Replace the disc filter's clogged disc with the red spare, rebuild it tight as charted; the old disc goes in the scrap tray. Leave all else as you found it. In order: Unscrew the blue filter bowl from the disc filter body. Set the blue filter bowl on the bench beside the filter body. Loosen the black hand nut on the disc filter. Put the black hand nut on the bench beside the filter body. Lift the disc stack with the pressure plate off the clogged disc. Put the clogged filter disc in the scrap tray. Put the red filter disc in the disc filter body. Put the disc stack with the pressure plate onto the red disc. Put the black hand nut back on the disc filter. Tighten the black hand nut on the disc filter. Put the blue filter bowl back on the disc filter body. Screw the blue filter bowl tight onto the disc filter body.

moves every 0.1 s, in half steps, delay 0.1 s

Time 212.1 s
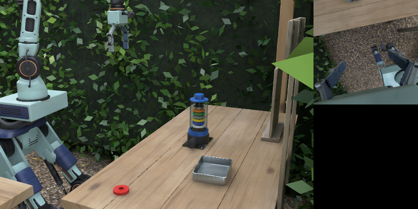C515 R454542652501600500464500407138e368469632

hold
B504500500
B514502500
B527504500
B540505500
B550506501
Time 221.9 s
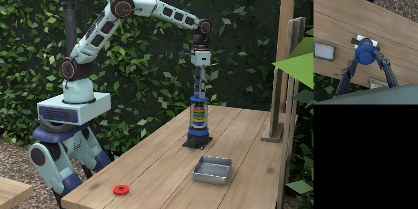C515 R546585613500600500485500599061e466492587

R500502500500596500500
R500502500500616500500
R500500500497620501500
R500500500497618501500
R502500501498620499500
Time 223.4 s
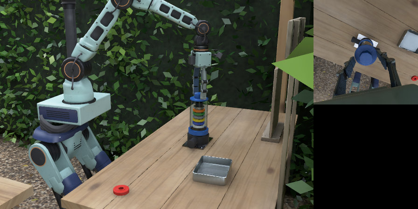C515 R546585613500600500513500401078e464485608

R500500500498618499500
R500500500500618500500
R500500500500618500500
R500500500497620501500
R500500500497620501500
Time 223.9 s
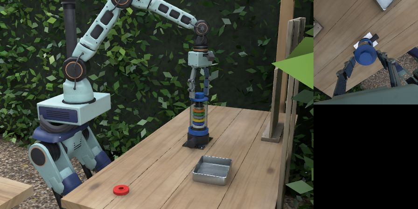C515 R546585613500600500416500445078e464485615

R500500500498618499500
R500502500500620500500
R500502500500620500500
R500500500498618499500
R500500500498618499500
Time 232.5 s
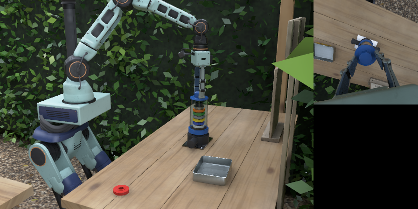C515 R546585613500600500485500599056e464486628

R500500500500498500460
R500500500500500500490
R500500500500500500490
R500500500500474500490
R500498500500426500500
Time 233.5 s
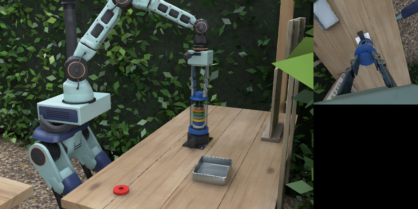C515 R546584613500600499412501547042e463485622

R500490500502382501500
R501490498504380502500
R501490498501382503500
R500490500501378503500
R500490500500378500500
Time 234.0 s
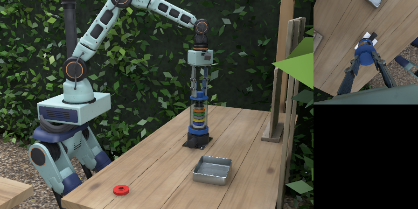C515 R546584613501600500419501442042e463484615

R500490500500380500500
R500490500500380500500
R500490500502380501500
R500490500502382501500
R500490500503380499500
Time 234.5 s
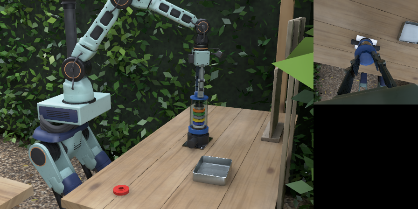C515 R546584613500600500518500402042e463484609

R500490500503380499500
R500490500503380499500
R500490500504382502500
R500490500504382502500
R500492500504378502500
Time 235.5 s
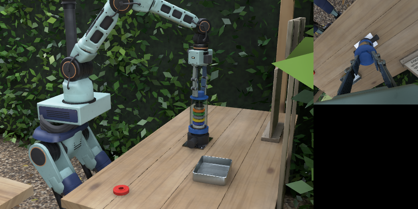C515 R546584613500600500565500576042e464488594

R500490500502382501500
R500490500501408498500
R500490500501454498500
hold
hold
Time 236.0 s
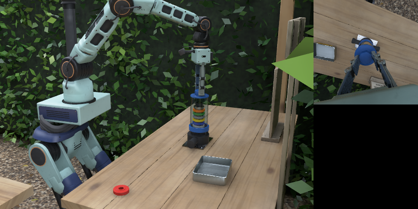C515 R546582612501600500485500599042e465490588

R498502499
R498488499
R500462500
R500434500
R500414500
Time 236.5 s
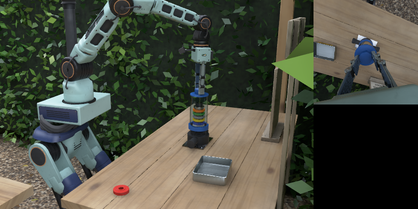C515 R546579612500600500484500599042e464490589

R500404500
R499402502
R499412502500504500500
R501416503500510500500
R496434516500530500500
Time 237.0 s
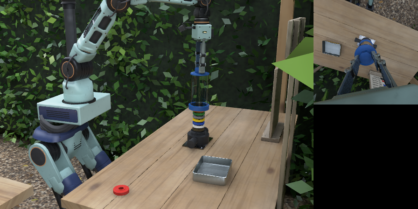C515 R546555612500600500485500599042e461486592

R485456540500562500500
R478474563498586499500
R474488574497592501500
R471502580499598502500
R472514578500600500500
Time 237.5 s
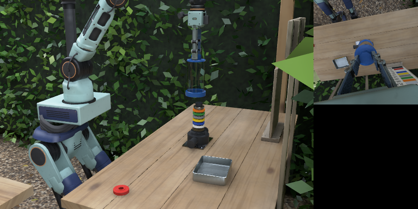C515 R541544625500600500543500590042e458482601

R473528572500600500500
R478544563500598500500
R482562551500600500500
R486570538500598500500
R489576528499600502500
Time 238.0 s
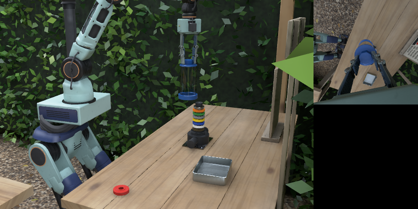C515 R535554643501600500598500519042e454478611

R491578520499598502500
R494582515500600500500
R494582511498600499500
R496582507498598499500e518512512
R497582505500598500500
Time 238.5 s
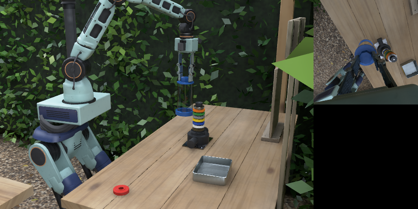C515 R533576648500600500574500433042e457480616

R499576502500586500500
R499568502500562500500
R499552502500534500500
R498536499
R498520499
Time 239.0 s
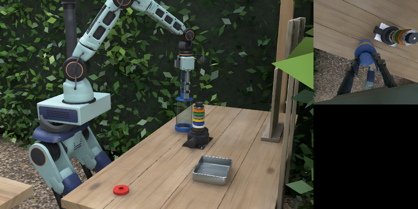C515 R533596649500600500517500401042e462484620

R500506500
R501506498500500500500
hold
hold
R502506501498500499517
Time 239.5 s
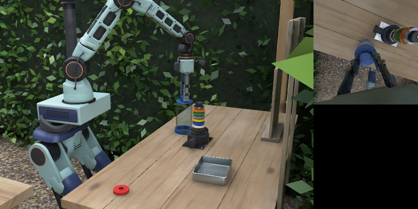C515 R533598649500600501516501401042e463484620

hold
hold
hold
hold
hold
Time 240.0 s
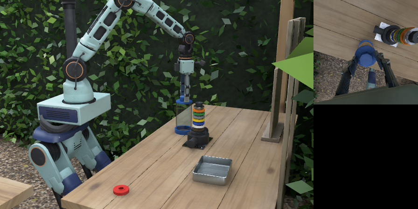C515 R533599649500600500516500401060e463485620

R500486500
R500464500
R503450495500520500500
R505454487500558500500
R510462478500586500500
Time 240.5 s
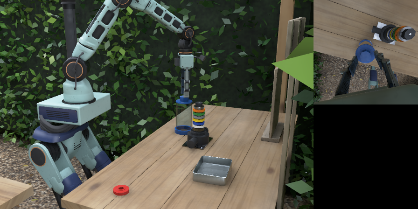C515 R533591648501600500504500400060e461483620

R510474469500598500500
R514482462499602502500
R516488457499604502500
R516494457500604500500
R516494457498604499500
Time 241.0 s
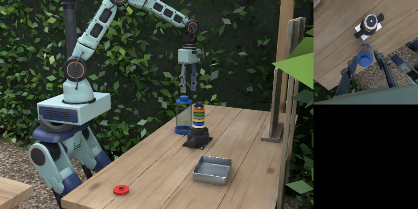C515 R537585639500600500422500437060e458481621

R515494456498606499492
R516498454498606499500
R516498454498604499500
R516498457498604499500
R516502457500606500500
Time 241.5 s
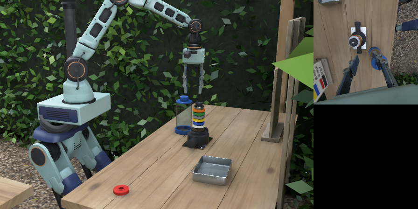C515 R541584627500600500405500530052e459482623

R515504458500604500500
R516508457497602501500
R515512456497606501500
R512522465498598499500
R508530477498582499500
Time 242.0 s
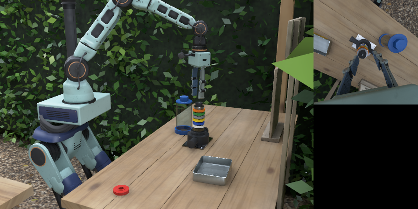C515 R545587615500600500472500596052e463485625

R504536488498556499500
R503536495498526499500e513514518
R499526497e508510518
R499512502500500500500
hold
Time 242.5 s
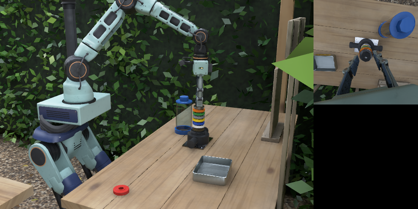C515 R546595613500600500506500600052e467489629

R500500500
hold
R500500500500500500460
R500500500500500500460
R500500500500500500460
R500500500500500500460
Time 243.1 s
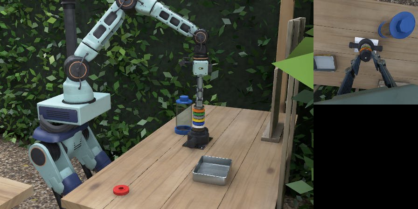C515 R546595613500600500506500600035e467489629

R500500500500500500469
hold
R500500500500486500500
R500500500500464500500
R500500500500434500500
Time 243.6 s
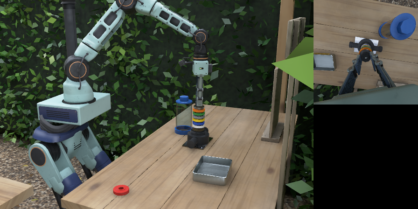C515 R546595613500600500500500600030e467489629

R500498500502404501500
R500498500502384501500
R500496500502378501500
R500494500502380501500
R500494500502380501500
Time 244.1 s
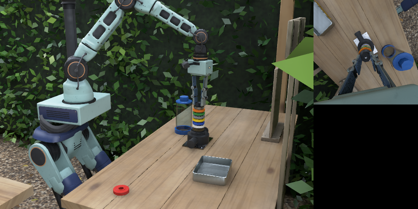C515 R546595613500600499418501558030e467487623

R500494500504380502500
R500494500504378502500
R500494500502378501500
R500494500501380503500
R500494500501382503500
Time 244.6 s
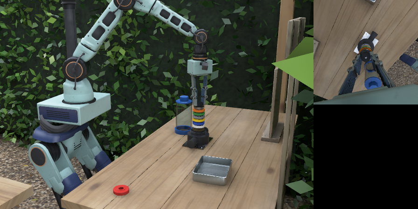C515 R546594613501600499413501451030e466486615

R500494500501380503500
R500494500501380503500
R500494500502378501500
R500494500502378501500
R500494500502380501500
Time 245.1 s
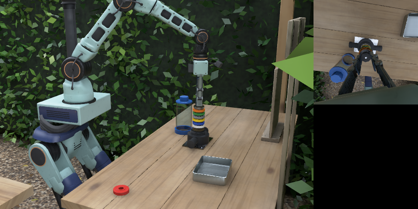C515 R546594613501600500506500400030e466487608

R500494500502380501500
R500494500502380501500
R500494500502382501500
R500494500502380501500
R500494500502380501500
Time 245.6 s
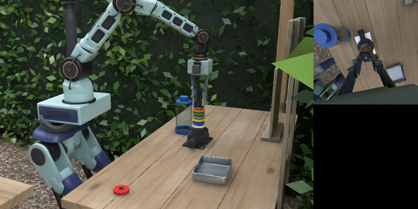C515 R546594613501600499592499461030e467488600

R500494500502378501500
R500494500501382503500
R500494500501382503500
R500494500501380503500
R500494500502380501500
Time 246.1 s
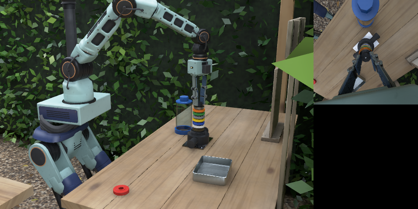C515 R546594613501600499574500567030e467491592

R500494500502380501500
R500494500502380501500e507526458
R500494500502406501500
R500494500502452501500
hold
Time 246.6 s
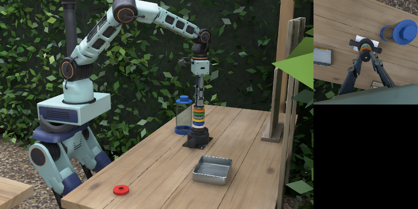C515 R546594613501600500486501599030e468496582

hold
R500494500502502501517
hold
hold
hold
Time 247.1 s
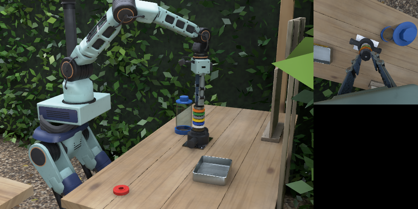C515 R546593612501600500485500599043e468496582

R497504501499508502518
R498502499499550502500
R500500500500594500500
R499500502500618500500
R499502502499622502500
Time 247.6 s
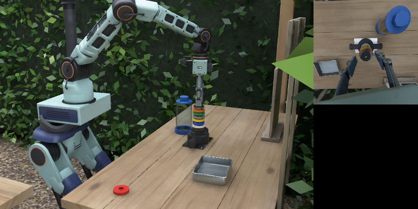C515 R546593612500600500532500595066e468495585

R500502500497620501500
R500500500497620501500
R500498500498620499500
R500500500498622499500
R498502499500618500500
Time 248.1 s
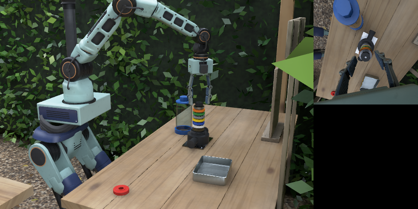C515 R546594613500600500599500512066e467490594

R500502500500618500500
R500500500497618501500
R500500500497618501500
R500500500498620499500
R500500500500618500500
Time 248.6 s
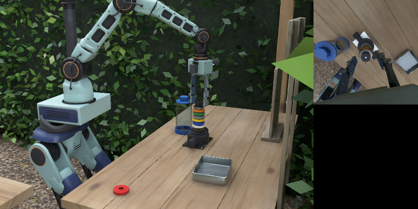C515 R546594613500600500555500416066e467488603

R500500500500620500500
R500500500499618502500
R500500500497620501500
R500502500498622499500
R500502500498618499500
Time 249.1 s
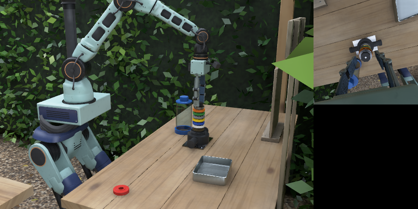C515 R546594613500600500448500415066e467487611

R498500499500618500500
R500500500500622500500
R500500500498620499500
R500500500497618501500
R499500502499618502500
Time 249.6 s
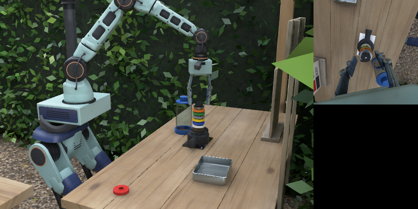C515 R546594613500600500401500510066e467487619

R500502500498618499500
R500502500498618499500e499502522
R500500500498620499500
R501500498498612499460
R502500501500572500460
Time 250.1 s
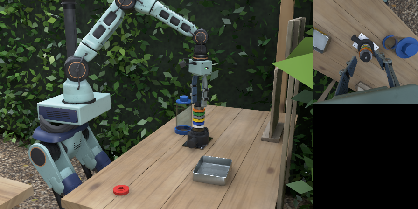C515 R546594613500600500465500594066e467488626

R500500500500526500460
R500500500500504500460
R499500502500498500460
R500500500500498500469
hold
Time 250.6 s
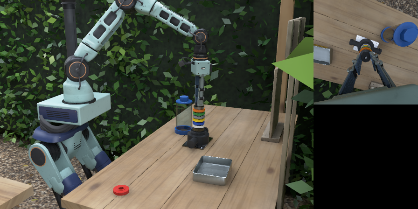C515 R546595613500600500485500599031e467489628

hold
R500500500500492500500
R500498500500450500500
R500496500500406500500
R500496500502386501500
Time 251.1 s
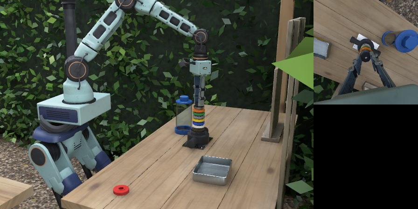C515 R546595613500600500460500592030e467488627

R500494500502382501500
R500494500502378501500
R500492500502378501500
R500492500502380501500
R500492500502380501500
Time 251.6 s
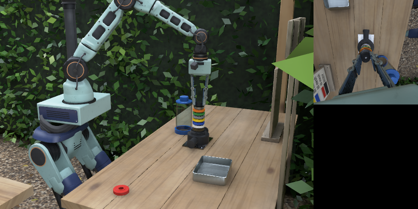C515 R546594613501600499400501505030e466487619

R500492500504380502500
R500492500503380504500
R500492500501380503500
R500492500502378501500
R498492499502378501500
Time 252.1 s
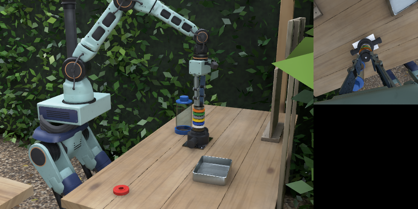C515 R546594613500600500452500412030e466487612

R498492499502382501500
R498492499502380501500
R498492499502378501500
R498492499502382501500
R498492499502382501500
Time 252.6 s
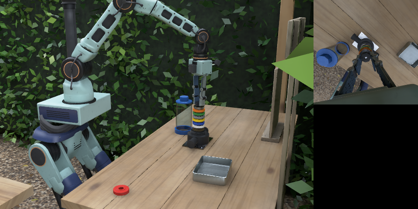C515 R546594613500600499558499419030e466487604

R498492499502378501500
R498492499502378501500
R500492500502378501500
R500492500504382502500
R500492500503380504500
